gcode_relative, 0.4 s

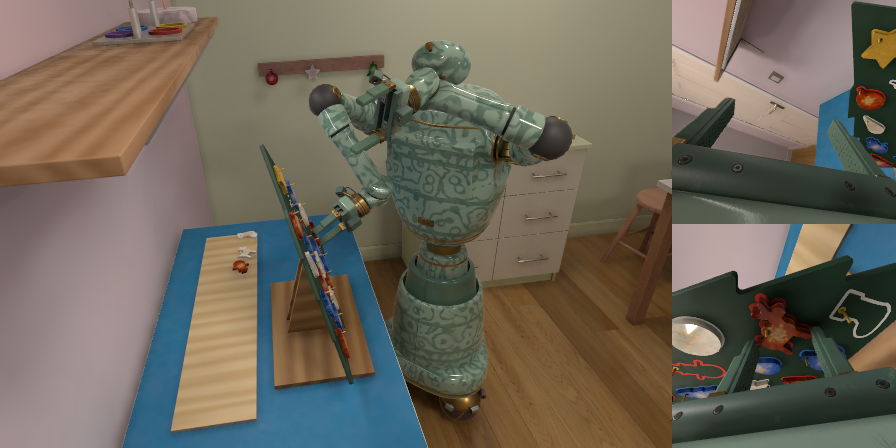R 539 -127 191, 81 -39 -45, -55 -21 -81, 61. L 629 77 562, 97 -17 -16, -20 -29 -94, 110. Base. Camera 1391 612 862, -68 -54 -49, -61 79 -4

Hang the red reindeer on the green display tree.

T1 G91 G1 X-0.3 Y0.2 Z0.4 A0.0 B0.0 C0.0 S76.5
T2 G91 G1 X0.0 Y0.0 Z0.0 A0.0 B0.0 C0.0 S110.0
